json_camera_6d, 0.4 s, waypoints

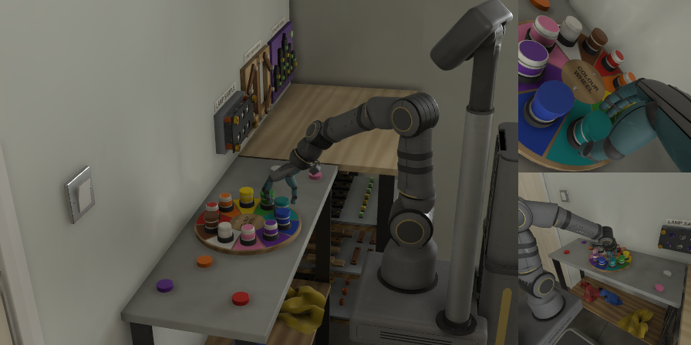R 61 75 1875, 4 90 43, -99 -3 15, 48, tips 13 8 105, 18 70 105, 3 69 105. Base. Camera 952, -4 -90 -44
{"arm": {"position": [0.061, 0.075, 1.875], "rotation": [-0.143, 0.428, -0.893, -0.989, -0.027, 0.145], "gripper": 0.048, "thumb": [0.013, 0.008, 0.105], "index": [0.018, 0.070, 0.105], "middle": [0.003, 0.069, 0.105]}, "base": [0.000, 0.000, 0.000]}

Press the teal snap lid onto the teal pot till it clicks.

{"arm": {"position": [0.061, 0.061, 1.869], "rotation": [-0.142, 0.440, -0.887, -0.989, -0.031, 0.143], "gripper": 0.023, "thumb": [0.013, 0.023, 0.105], "index": [0.018, 0.056, 0.105], "middle": [0.003, 0.056, 0.105]}, "base": [0.000, 0.000, 0.000]}
